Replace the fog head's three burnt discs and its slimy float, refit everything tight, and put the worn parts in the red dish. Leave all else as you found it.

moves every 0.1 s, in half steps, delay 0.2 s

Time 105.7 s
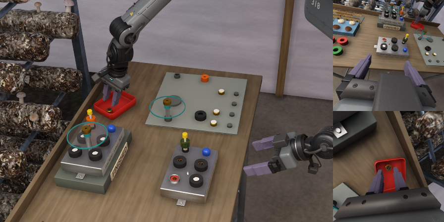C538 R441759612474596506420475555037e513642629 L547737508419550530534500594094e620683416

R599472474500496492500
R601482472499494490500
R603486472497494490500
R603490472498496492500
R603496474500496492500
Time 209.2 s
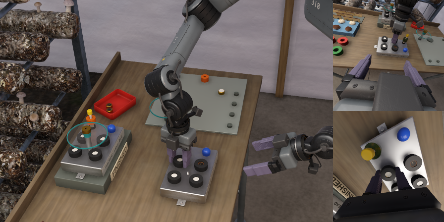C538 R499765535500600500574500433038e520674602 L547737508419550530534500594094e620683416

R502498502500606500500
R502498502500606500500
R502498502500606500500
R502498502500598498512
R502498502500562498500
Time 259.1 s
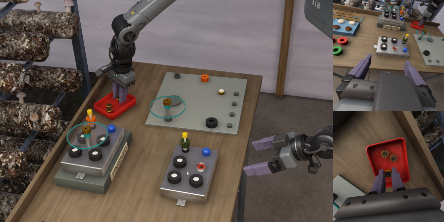C538 R446770623484599503428486568021e514653622 L547737508419550530534500594094e620683416

R498506502
hold
hold
hold
R500500502500500498510
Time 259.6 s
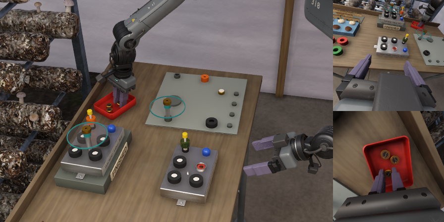C538 R446773623484599503428486568021e514655620 L547737508419550530534500594094e620683416

R500500500500500498508
hold
hold
hold
hold
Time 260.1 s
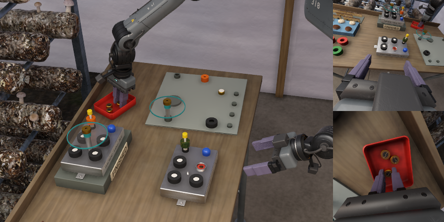C538 R446773623485599503428487568031e514656619 L547737508419550530534500594094e620683416

hold
hold
hold
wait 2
R500492500
R500484500
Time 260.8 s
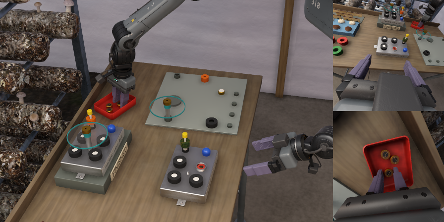C538 R446773623485599503428487568029e514656619 L547737508419550530534500594094e620683416

R500476502
R504470502500500500509
R522462503
R546458505500500496500e522448571
R575466512e533450580
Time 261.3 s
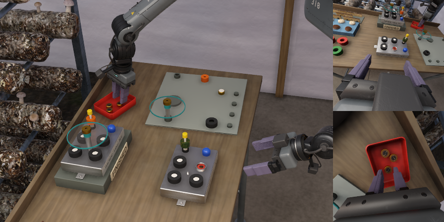C538 R448766623485599503428487568029e515649628 L547737508419550530534500594094e620683416

R595478513498500494500
R607488512498500494500
R605494512498500494500
R605498512
R605500512498500494500
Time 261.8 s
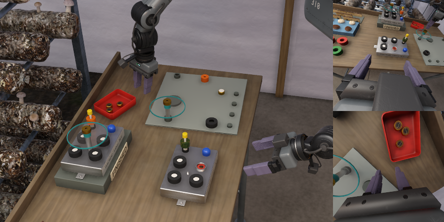C538 R473760627489599502427490568038e528638649 L547737508419550530534500594094e620683416

R607502514
R605504514498500494500
R605504514
R603506512500500496500
R605508512500500494500
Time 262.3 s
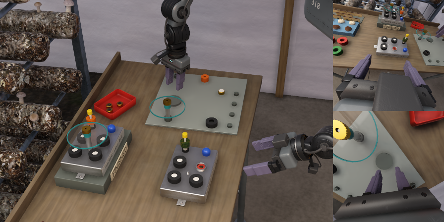C538 R502760631493600501427494568038e542632660 L547737508419550530534500594094e620683416

R605508514498500494500
R603512514498500496500
R601516514498500496500
R587524511498500494500
R567530508
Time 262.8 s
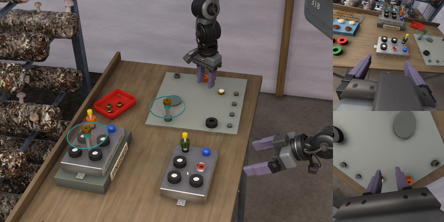C538 R530763635497600500427498568038e551627666 L547737508419550530534500594094e620683416

R534526504500500498500
R512518501
R500510500
R498506500
hold
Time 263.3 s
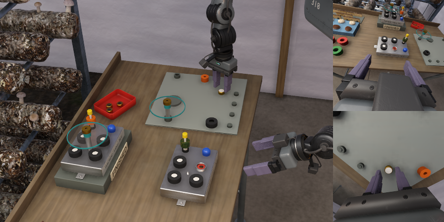C538 R539769636500600500427500568038e550630665 L547737508419550530534500594094e620683416

hold
hold
R498508500
R498516498
R500516498
R500510500
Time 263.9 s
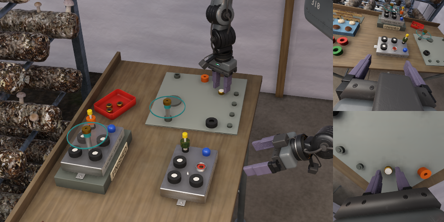C538 R539771636500600500427500568038e549631664 L547737508419550530534500594094e620683416

hold
hold
R502500500500500500462
hold
R500500500
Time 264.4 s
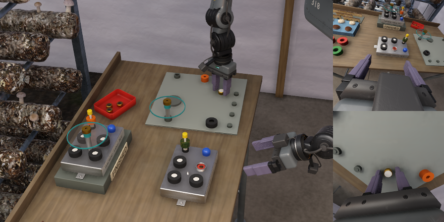C538 R539772636499600500427500568038e548632664 L547737508419550530534500594094e620683416

hold
hold
hold
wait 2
R500490500
R500478496500498500500
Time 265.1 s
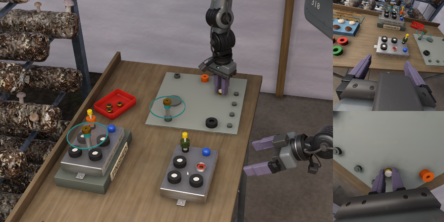C538 R539772636499600500427500568021e548632664 L547737508419550530534500594094e620683416

R495464476500490500500
R487454449500482500500
R481458421500480498500
R477466407500480498500
R476474397500478500500e454524475
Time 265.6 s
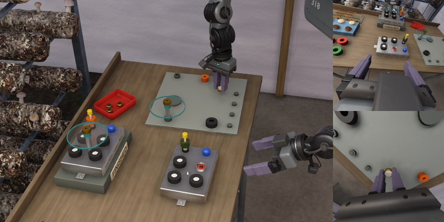C538 R537763625500600500420500560021e549629665 L547737508419550530534500594094e620683416

R476480395500478500500
R474482395500478500500
R478484397500478500500
R476486395500478500500
R474488395500478500500
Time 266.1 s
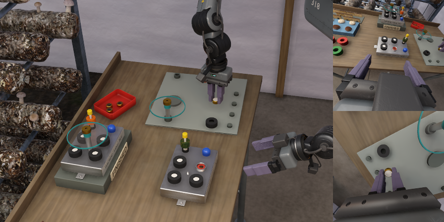C538 R530757597500600500409500542021e535637655 L547737508419550530534500594094e620683416

R476490395500478500500
R476490395500480500500
R476490393500480500500
R476492395500478500500e442518399
R476496395500478500500e450516397
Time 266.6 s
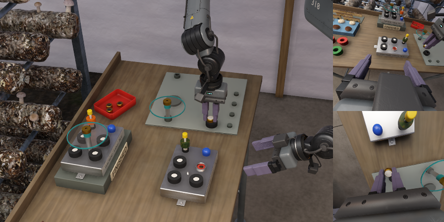C538 R523754568500600499403500522021e517647633 L547737508419550530534500594094e620683416

R474498395500478500500
R476502395500478500500
R478508397500478500500
R481522415500478500500
R484534437500480500500
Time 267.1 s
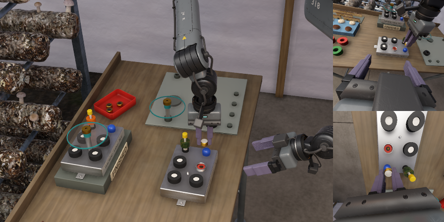C538 R517754539500600500400500501021e507652605 L547737508419550530534500594094e620683416

R492532468500488500500
R497522490
R500514502
hold
R500502500
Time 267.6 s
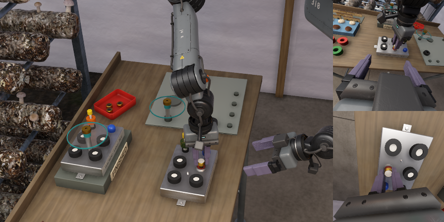C538 R515761531500600500400500491021e507655595 L547737508419550530534500594094e620683416

hold
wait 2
R500506500
R500512502
R500514502
R500512500
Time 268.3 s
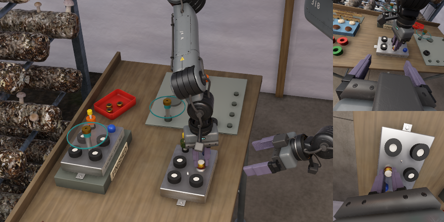C538 R515763531500600500400500492021e508656594 L547737508419550530534500594094e620683416

hold
hold
R500504500500500500513
hold
hold
hold
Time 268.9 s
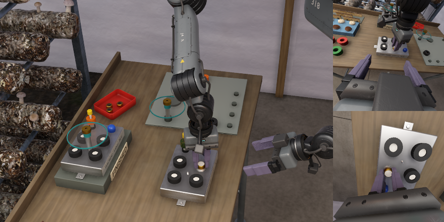C538 R515764531500600500400500491023e508657594 L547737508419550530534500594094e620683416

hold
hold
R500488498
R500476502500500500518
R501460512
R506452530
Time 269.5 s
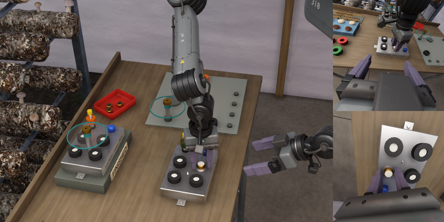C538 R515763531500600500400500491034e508656595 L547737508419550530534500594094e620683416

R511458555
R517474581
R519492593
R519502593
R522510595
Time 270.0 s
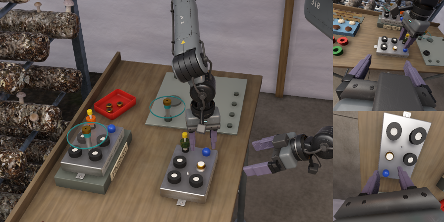C538 R518753545500600500400500491052e508650612 L547737508419550530534500594094e620683416

R519516593
R519520593
R519522593
R519524591
R517530587e542480562
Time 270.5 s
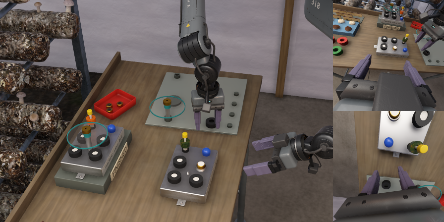C538 R523757571500600500400500491052e519646635 L547737508419550530534500594094e620683416

R514536573
R511540553
R505532526
R502518508
R500510500
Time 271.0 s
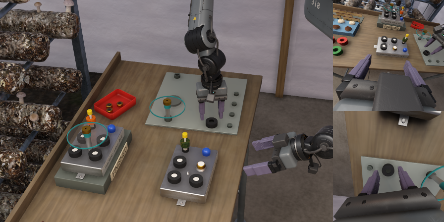C538 R527766590500600500400500491052e527644645 L547737508419550530534500594094e620683416

R500506498
hold
hold
hold
R500514500
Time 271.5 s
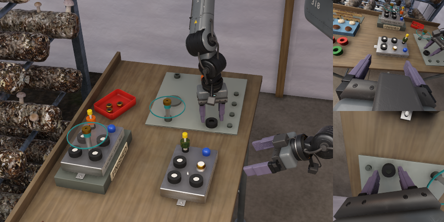C538 R527768590500600500400500491052e526645645 L547737508419550530534500594094e620683416

R500526500
R502524500
R500516500
hold
hold
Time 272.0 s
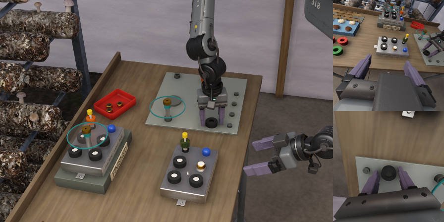C538 R527773590500600500400500491052e526648643 L547737508419550530534500594094e620683416

R500500500498500500460
R500500500498500500460
R500500500500500500460
hold
hold
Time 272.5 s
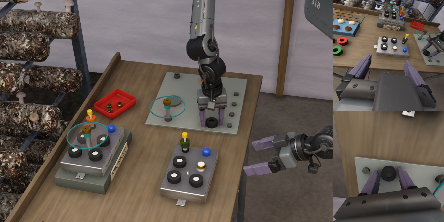C538 R527773590500600499400500491051e526648643 L547737508419550530534500594094e620683416

R500500500500500500461
hold
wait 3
R500490500
R498478498500498500500
R495464484500488500500
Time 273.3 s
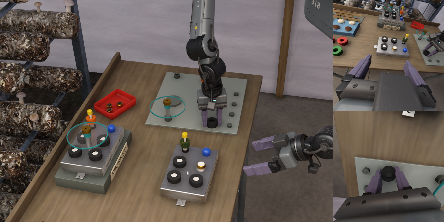C538 R527773590500600500400500491038e526647643 L547737508419550530534500594094e620683416

R494452466500476500500
R489452441500468500500
R484460423500468500500
R481468411502470500500e448508431
R481476409502470500500e447508421
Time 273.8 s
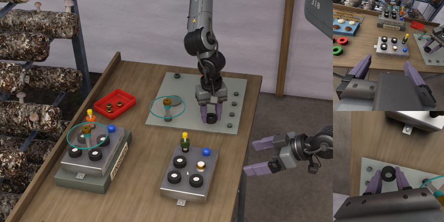C538 R525762581500600499404500473038e521645639 L547737508419550530534500594094e620683416

R481480409500468500500e453508419
R483484409500468500500e459508416
R481486409500470500500e463504414
R481488407500470500500e469504412
R481494407500468500500
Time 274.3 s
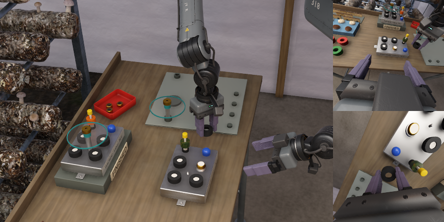C538 R520756556500600500416500446038e509647616 L547737508419550530534500594094e620683416

R483498411500468500500
R486510427500470500500
R489522447500472500500
R494524472500482500500
R498520492
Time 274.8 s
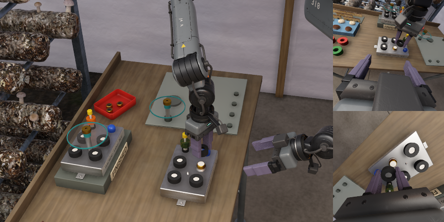C538 R515756533500600500435500424038e505649594 L547737508419550530534500594094e620683416

R500514502
R500508502
hold
hold
hold
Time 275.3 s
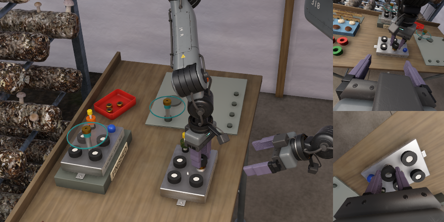C538 R515760531500600500439500420038e505651592 L547737508419550530534500594094e620683416

R502504500
R504508500
R502512500
R500514500
R500514500
R502512500
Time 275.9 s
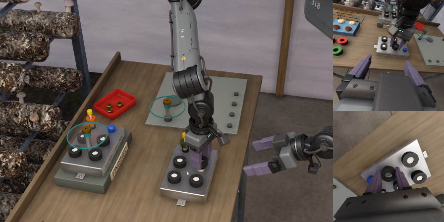C538 R515762530500600500439500421038e506652592 L547737508419550530534500594094e620683416

hold
R500504500
hold
hold
R500504500500542500500
R500504500500586500500
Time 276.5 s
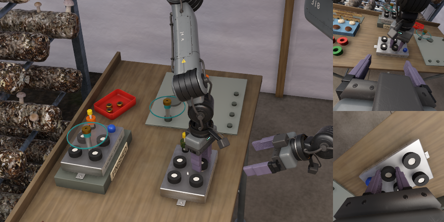C538 R515764530500600500439500421038e506653591 L547737508419550530534500594094e620683416

R500504500500604500500
R500504500500604500500
R500504500500604500500
R500504500500606500500
R502504502500606500500
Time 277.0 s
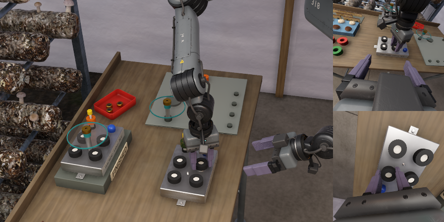C538 R515764530500600500400500498038e510660596 L547737508419550530534500594094e620683416

R502504502500604500500
R502502502500604500500
R502502500500604500500
R502502500500604500500
R504502500500604500500
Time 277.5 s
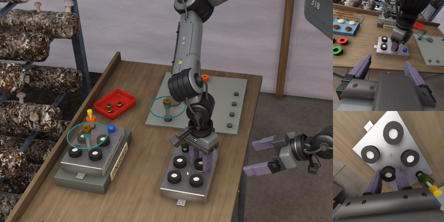C538 R515764530500600500442500582038e515667599 L547737508419550530534500594094e620683416

R504502500500604500500
R504502500500604500500
R504502500500606500500
R504502500500606500500
R504502498500604500500e508510500
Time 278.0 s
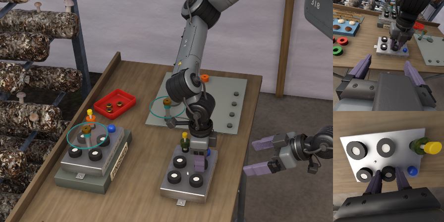C538 R515764531500600500536500593038e520673601 L547737508419550530534500594094e620683416

R504502498500604500500e502502498
R504502498500604500500e500500498
R502502498500604500500e502502498
R502502498500604500500e498498498
R502502498500604500500
